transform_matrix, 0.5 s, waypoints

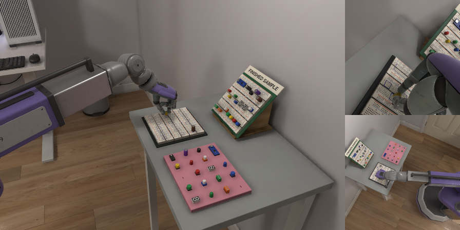R 621 442 841, 0 -1 -100, 96 29 -1, 0, tips 16 41 122, 16 63 122, 6 34 78, -8 30 72, -17 31 64. Camera 597 -387 1379, 5 83 -56, 100 -7 -1
matrix: -0.288 0.958 -0.003 0.621 0.958 0.288 -0.010 0.442 -0.009 -0.005 -1.000 0.841; gripper: 0.000; thumb: 0.016 0.041 0.122; index: 0.016 0.063 0.122; middle: 0.006 0.034 0.078; ring: -0.008 0.030 0.072; little: -0.017 0.031 0.064

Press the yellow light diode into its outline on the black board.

matrix: -0.353 0.935 -0.003 0.620 0.935 0.353 -0.011 0.442 -0.009 -0.007 -1.000 0.835; thumb: 0.016 0.046 0.121; index: 0.016 0.061 0.122; middle: 0.007 0.034 0.079; ring: -0.009 0.030 0.070; little: -0.016 0.032 0.065
